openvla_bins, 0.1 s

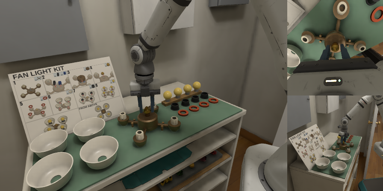R 13 55 663, 7 90 44, 100 -6 -4, 34. Base. Camera 429, -7 -90 -43

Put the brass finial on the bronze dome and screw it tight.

128 128 128 128 128 128 1 128 128 128
